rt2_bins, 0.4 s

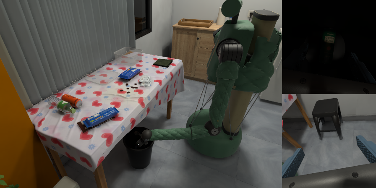R -5 -778 789, 86 6 -50, 7 -100 0, 110. L 648 458 216, 38 -22 -90, -50 -87 0, 84. Base. Camera 323 1451 1430, 24 -80 -54, -96 -27 -3

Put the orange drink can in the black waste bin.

0 128 128 128 128 128 128 0 124 130 147 128 125 128 60 128 128 128
